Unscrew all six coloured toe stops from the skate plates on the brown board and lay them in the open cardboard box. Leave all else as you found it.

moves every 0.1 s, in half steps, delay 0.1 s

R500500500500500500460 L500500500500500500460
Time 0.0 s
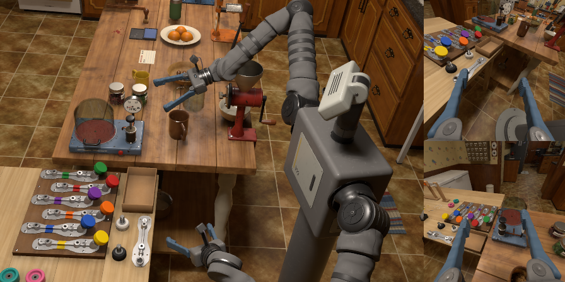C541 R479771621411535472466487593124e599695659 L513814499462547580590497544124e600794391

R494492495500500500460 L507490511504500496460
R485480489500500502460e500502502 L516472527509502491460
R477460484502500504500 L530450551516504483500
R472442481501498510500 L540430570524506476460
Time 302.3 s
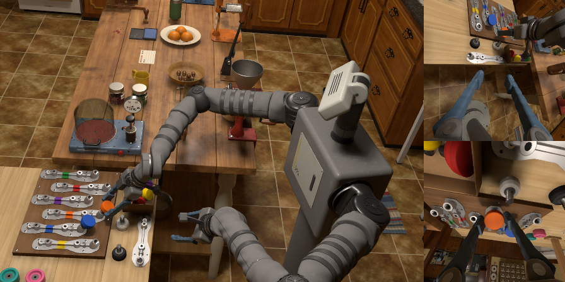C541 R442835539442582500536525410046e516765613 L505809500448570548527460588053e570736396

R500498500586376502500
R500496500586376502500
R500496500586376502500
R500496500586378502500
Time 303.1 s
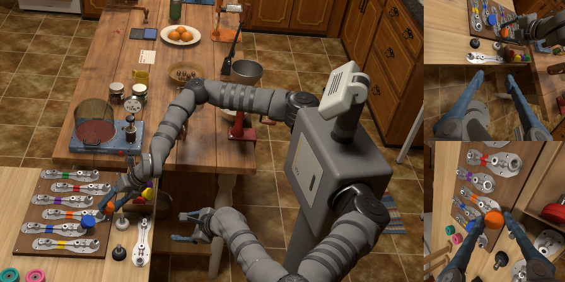C541 R442835539443582499565547560046e514755611 L505809500448570548527460588053e570736396

R500494500586376502500
R500492500586376502500
R500492500586376502500
R502492500586376502500e497464486
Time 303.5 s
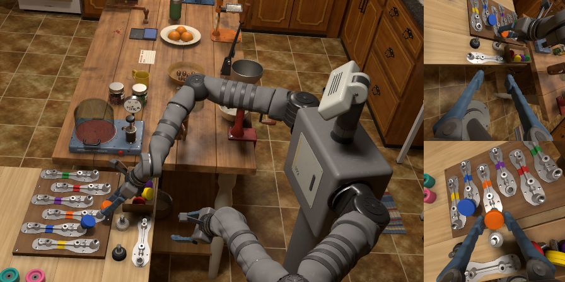C541 R442835540444583499503504600046e513750610 L505809500448570548527460588053e570736396

R502492500586376502500e497462484
R502492498586376504500e497462484
R502492498586376504500
R502492498586376502500
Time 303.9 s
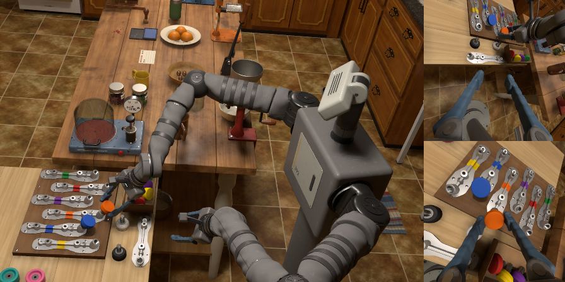C541 R442835540443582500439458567046e512744607 L505809500448570548527460588053e570736396

R502492498582384501500
R502492498558416501500
hold
hold
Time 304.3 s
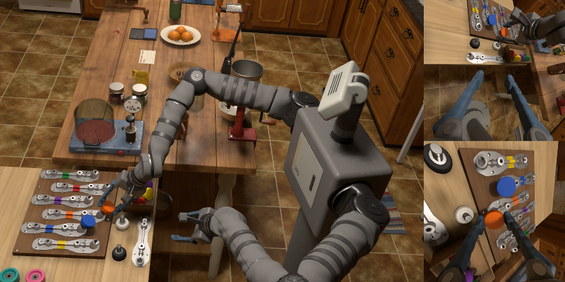C541 R442835540443582500418443500046e512740604 L505809500448570548527460588053e570736396

hold
hold
hold
R502492498498502502510
R502492498492512501509
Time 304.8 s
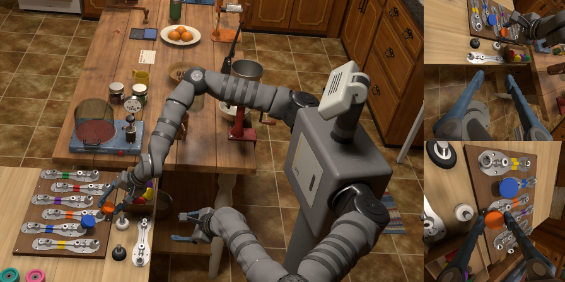C541 R442835540443582500418443496046e512740604 L505809500448570548527460588053e570736396

R502492498468546501500
R502494498442584501500
R504504502422610499500
R500508504414622498500
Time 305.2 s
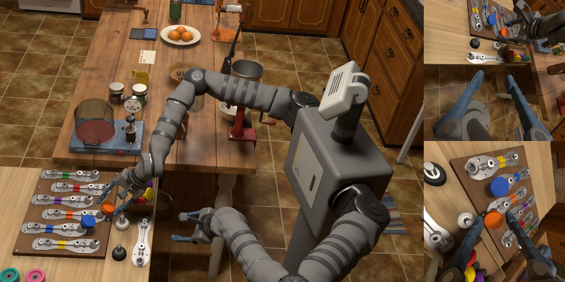C541 R442834539443582500422446532055e512741605 L505809500448570548527460588053e570736396

R500504502412624498500e503528514
R500504502412626498500
R500504502412626498500
R500502500412626498500
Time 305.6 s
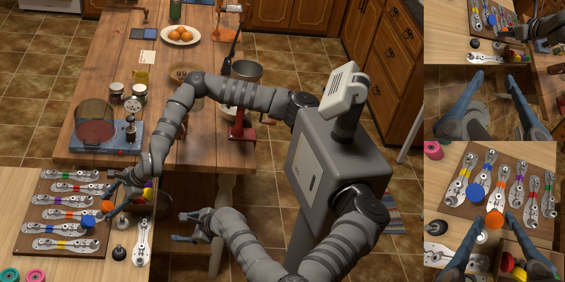C541 R442834539443582499471481594055e513746608 L505809500448570548527460588053e570736396

R498502500414624498500
R498502500414626500500
R498502500414626500500e503528508
R500502500412626500500e503526508
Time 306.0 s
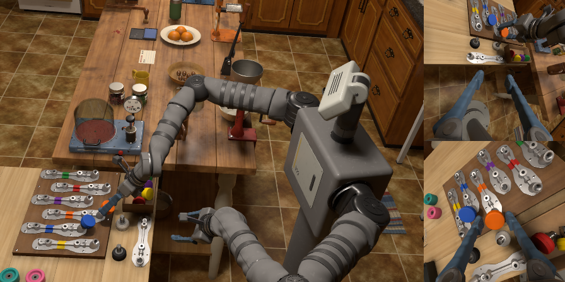C541 R442835540443582499542530586055e513751610 L505809500448570548527460588053e570736396

R500500500412624500500
R500502500412624498500
R498500500412626498500
R500502500412626498500
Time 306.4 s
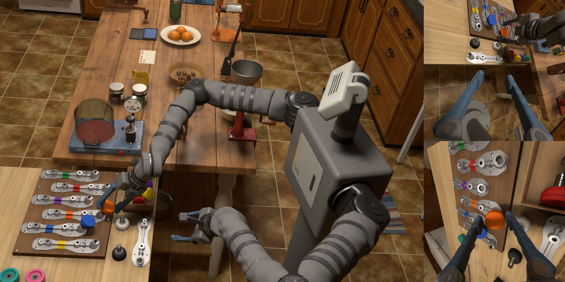C541 R442835539443582499581557514055e514756612 L505809500448570548527460588053e570736396

R500500500412626498500e505530507
R500500500412626500500e506528505
R500500500412626500500e506528505
R500500500412626500500
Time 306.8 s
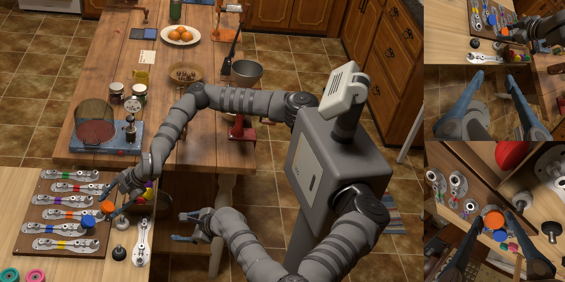C541 R442835539442582499560541431055e515762613 L505809500448570548527460588053e570736396

R500500500412626498500
R500500500412624498500
R500500500412624498500e508532501
R500500500412626500500e508530501
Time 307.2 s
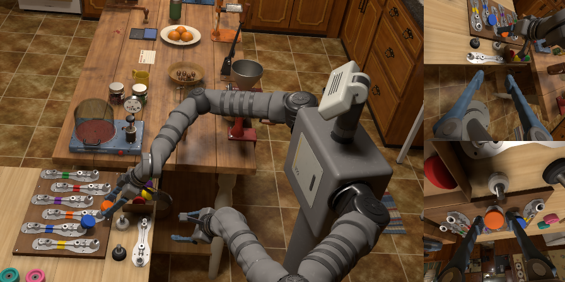C541 R442835539442582499493494400055e516767613 L505809500448570548527460588053e570736396

R500500502414626500500
R500500500418618499500
R500500500442584499500
R500502500468546499500
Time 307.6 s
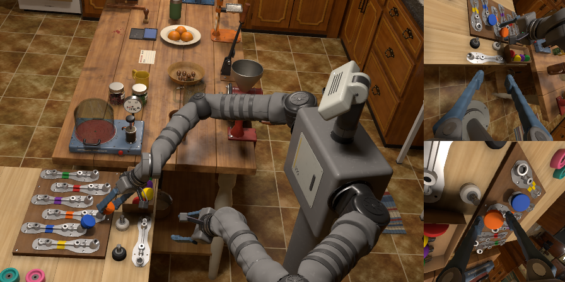C541 R442835539443582500433453442055e518773613 L505809500448570548527460588053e570736396

hold
hold
R500500500
hold
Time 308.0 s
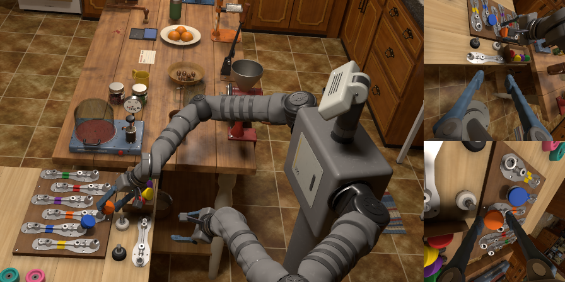C541 R442835539443582500427449455055e518775613 L505809500448570548527460588053e570736396

R500500500500498500482
R500500500502496500500
R500500500506490501500
R500500500514482501500
R498498500530458501500
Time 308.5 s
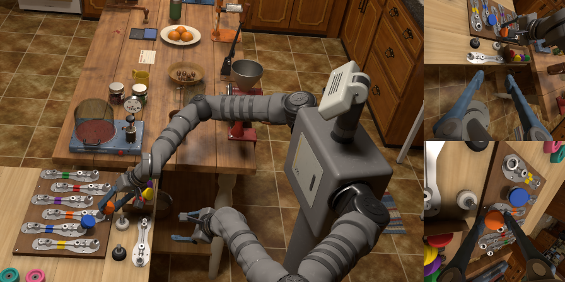C541 R442835540443582500428450452046e518775613 L505809500448570548527460588053e570736396

R498498500552426503500e494474501
R498498500572398502500e492466501
R498498500582382501500e490462501
R498498500584378501500e492466501
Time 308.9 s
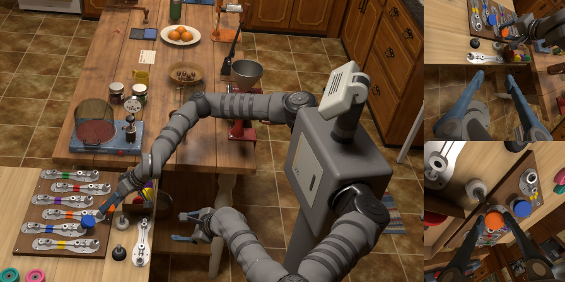C541 R442835540443582500458471414046e517771613 L505809500448570548527460588053e570736396

R498498500584376501500e492466501
R498498500586376502500e494466499
R498498500586376502500e494466499
R498498500586376502500e494468499
